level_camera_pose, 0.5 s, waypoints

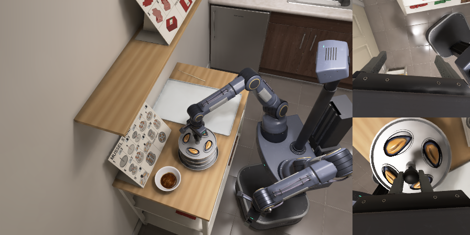R -10 1309 803, 0 100 0, -64 0 77, 32. L 228 1322 381, -7 100 5, 57 0 82, 110. Base. Camera 1503, -8 81 58, 100 10 0
R498827451500600500436500577032 L557831345493600505557500582110 B500500500

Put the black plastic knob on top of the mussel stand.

R497831451500600500436500577000
